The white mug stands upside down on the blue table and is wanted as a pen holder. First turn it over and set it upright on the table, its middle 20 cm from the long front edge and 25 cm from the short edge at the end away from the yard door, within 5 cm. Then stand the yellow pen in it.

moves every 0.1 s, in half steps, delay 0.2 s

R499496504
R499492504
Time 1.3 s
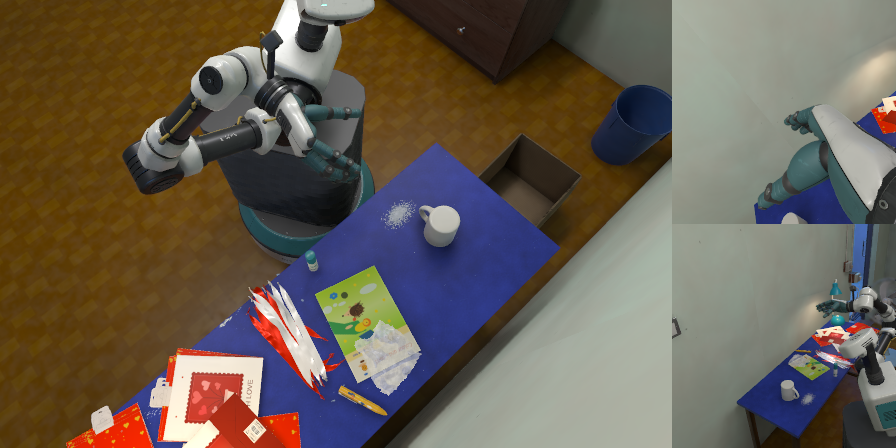C567 R499671363593536495496497400096t515488623i521606624m504606625r487607622l472604602e396705374

R496482505e499492491
R494468506499500497500e496476488
R492454505e493460485
R494446504e493446491
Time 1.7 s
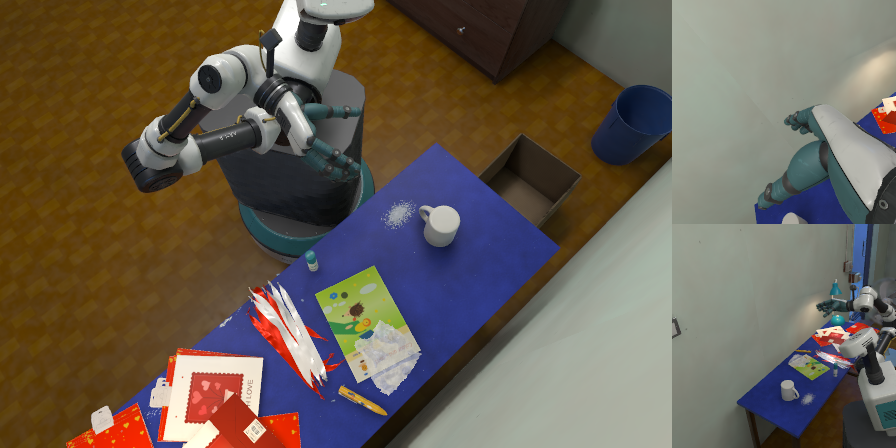C567 R499669363593535495496497400096t515488623i521606624m504606625r487607622l472604602e396704375

R497436503e489434502
R499442504e490438498
R501448504e493446491
R501454503e495450485
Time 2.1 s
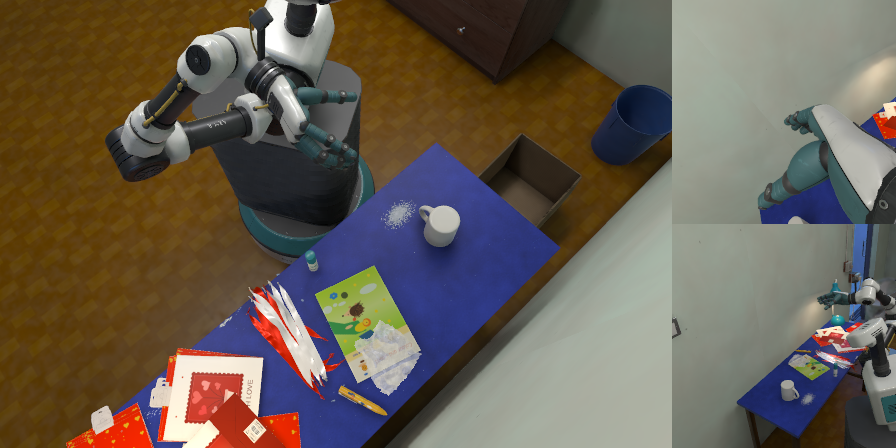C567 R497658363594534495496496400096t515488623i521606624m504606625r487607622l472604602e393693375

R501452503e495448490
R501454503e496450488
R503454503e495450490
R503456503e496452488
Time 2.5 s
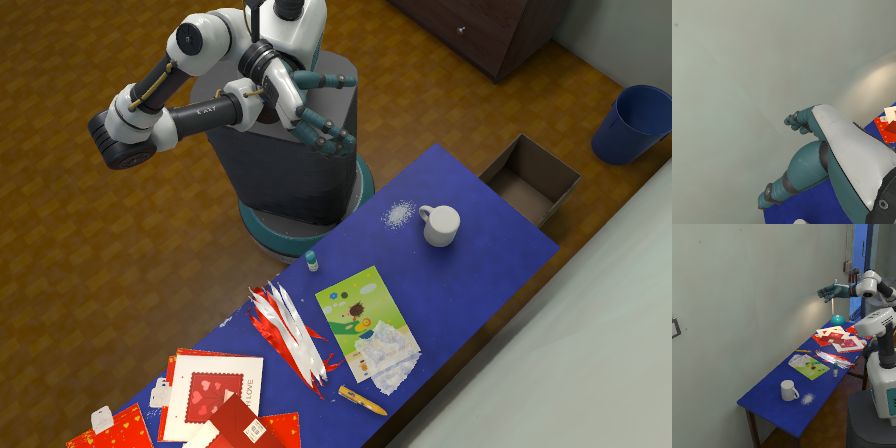C567 R497649363594535495496496400096t515488623i521606624m504606625r487607622l472604602e391681375

R503454503e495450490
R503454503e497450490
R505454504e497450490
R505452504e496446494
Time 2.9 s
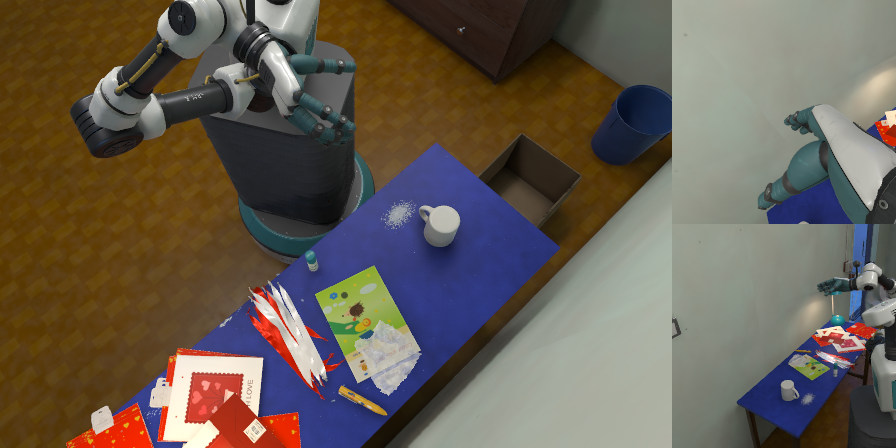C567 R497642363594534495496496400096t515488623i521606624m504606625r487607622l472604602e390670375

R506452502e496448492
R506454502e498448493
R506456502e500452489
R506462502499500502500e501456485
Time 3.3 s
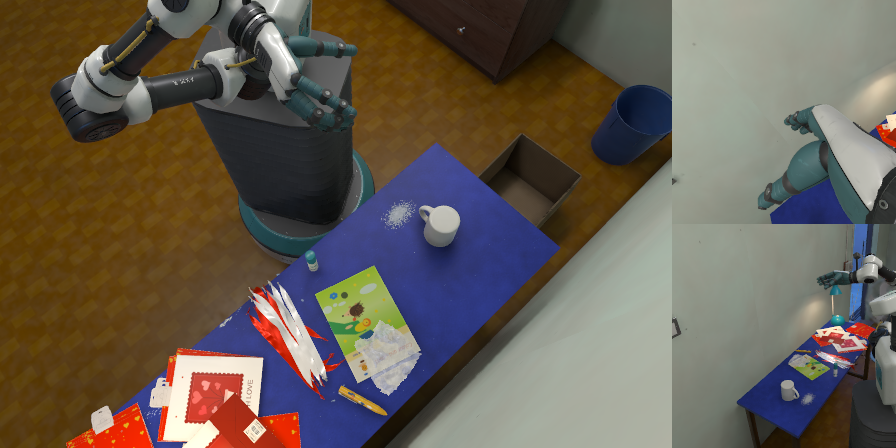C567 R498633363594534495496496400096t515488623i521606624m504606625r487607622l472604602e388658376

R506472500e503468480
R508486501e506484483
Re504498489
R505498504502500501500
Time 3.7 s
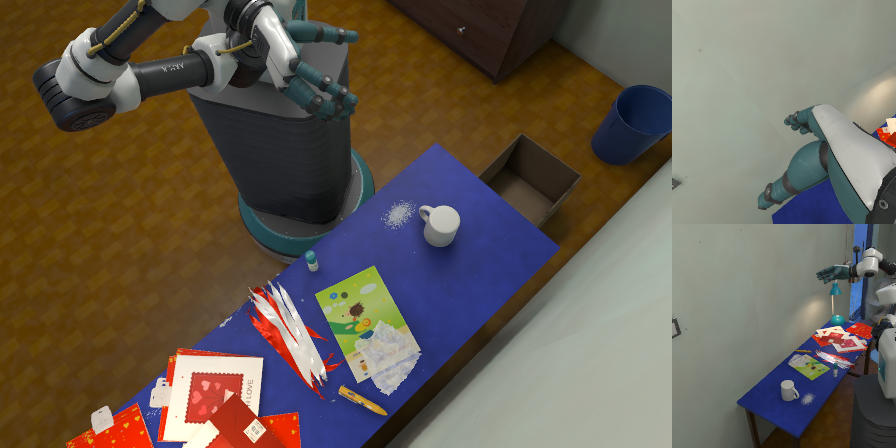C567 R498626363593535495496496400096t515488623i521606624m504606625r487607622l472604602e388648375

hold
hold
hold
R522502504509494499500
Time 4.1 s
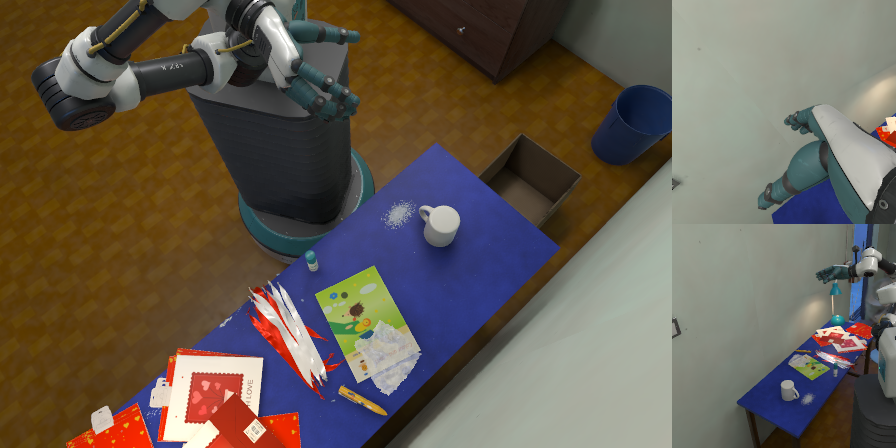C567 R499626363593536495496497400096t515488623i521606624m504606625r487607622l472604602e388647375

R542508502519488500500
R561516501530484500500
R566520500534484500500
R567522503539484499500
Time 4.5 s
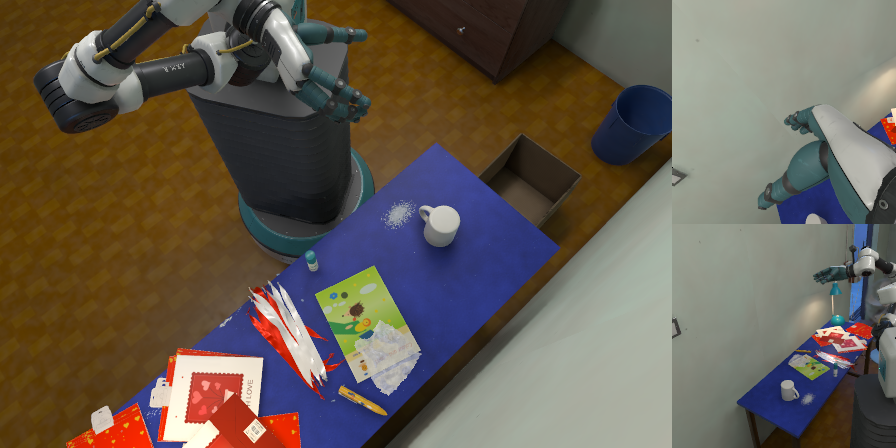C567 R503628363593536503501505400096t515488623i521606624m504606625r487607622l472604602e390647373

R563522502539484499500
R563524502539484497500
R563526502539484497500
R561528501539486497500
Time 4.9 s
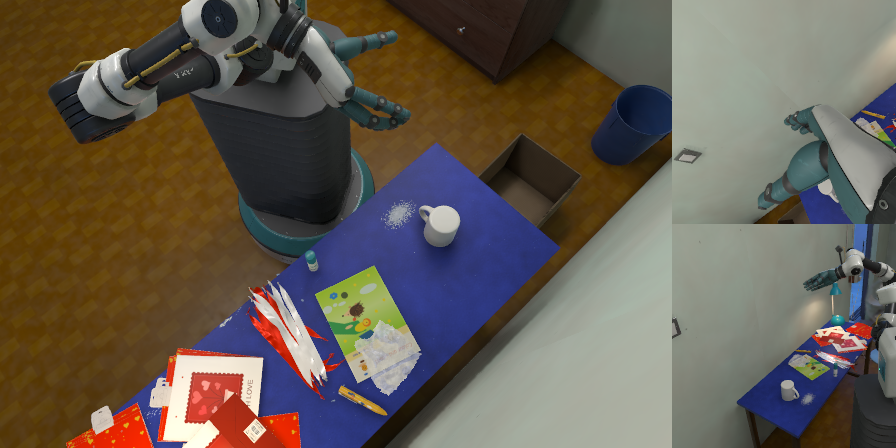C567 R515633364592532521511530405096t515488623i521606624m504606625r487607622l472604602e399645366

R559528502539486497500
R557530501539488497500
R557530501540488495500
R553532500540490495500
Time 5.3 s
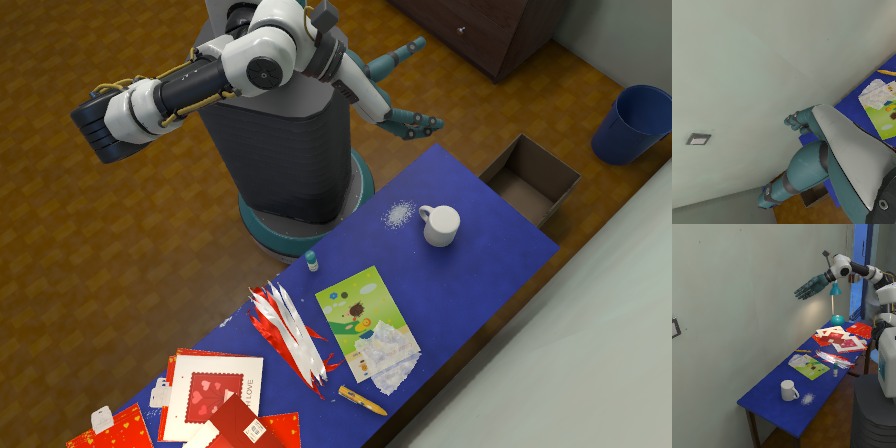C567 R527638364590522538521554418096t515488623i521606624m504606625r487607622l472604602e407647359

R551534501540490495500
R549534501540492495500
R546534502540492495500
R544536501541494493500
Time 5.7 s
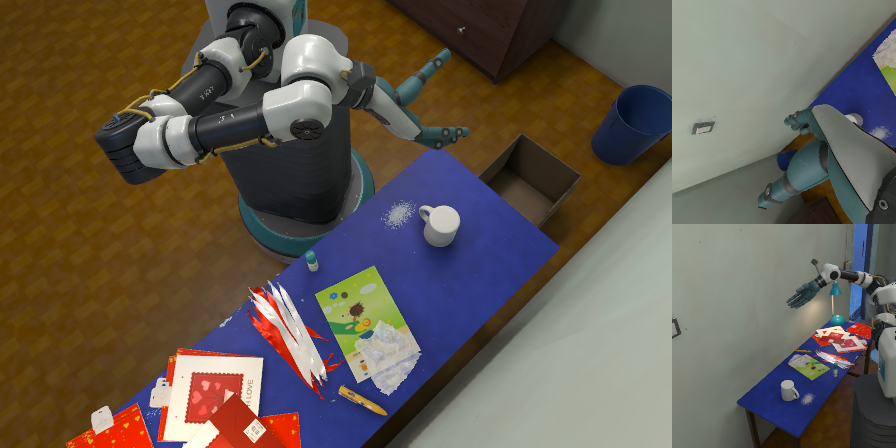C567 R537645364587508548528573438096t515488623i521606624m504606625r487607622l472604602e415652353

R540538500541494493500
R537538498541496493500
R532536499538496495500
R527532501534498495500
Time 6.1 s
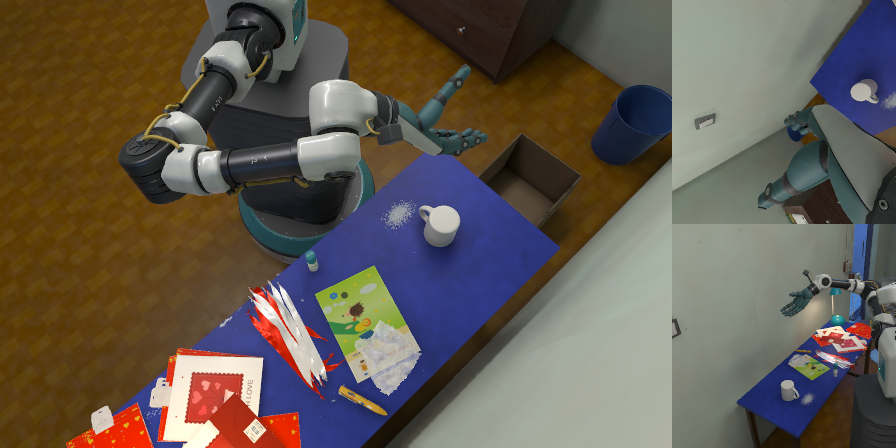C567 R545651364585492552533585458096t515488623i521606624m504606625r487607622l472604602e421660348

R520526503527500497500
R511514504515500499500
hold
hold
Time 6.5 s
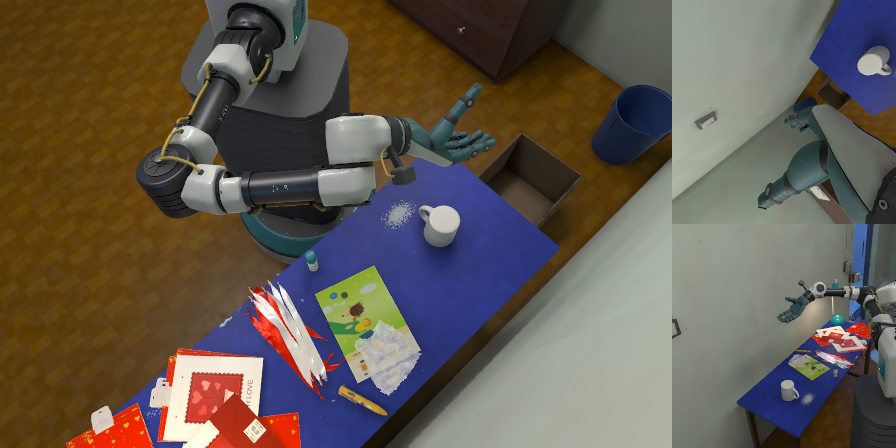C567 R550659363584477549536591481096t515488623i521606624m504606625r487607622l472604602e425668345

hold
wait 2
R501492504
R500492506
hold
